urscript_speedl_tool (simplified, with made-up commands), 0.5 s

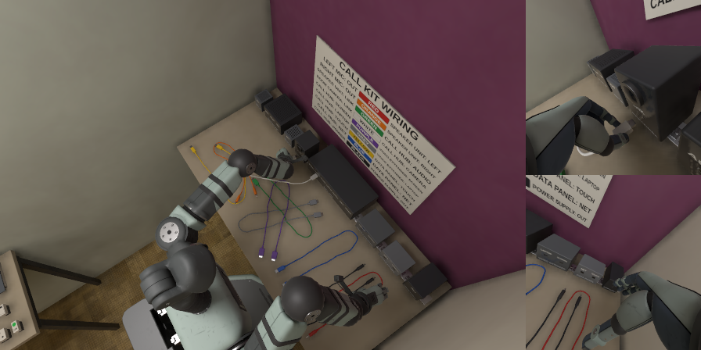R 230 1204 128, -5 98 21, 97 0 23, 81, tips 13 -10 103, 18 89 104, 3 90 105, -11 90 102. L 3 1364 704, 38 91 18, 47 -2 -88, 6, tips 13 -25 104, 13 -50 105, 6 -38 52, -9 -37 46. Base. Camera 1411, -8 91 42, 100 9 0

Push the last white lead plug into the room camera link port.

right: speedl(in_tool([-0.001, -0.001, -0.001, 0.00, 0.00, 0.00]), a=5)
right: rq_move(0)
right: set_thumb([0.000, 0.000, 0.000])
right: set_index([0.000, 0.000, 0.000])
right: set_middle([0.000, 0.000, 0.000])
right: set_ring([0.000, 0.000, 0.000])
left: speedl(in_tool([-0.006, 0.001, -0.003, 0.00, 0.00, 0.00]), a=5)
left: rq_move(255)
left: set_thumb([-0.001, 0.012, 0.006])
left: set_index([-0.002, -0.012, 0.007])
left: set_middle([0.000, 0.000, 0.000])
left: set_ring([0.000, 0.000, 0.000])
set_base([0.000, 0.000, 0.000])
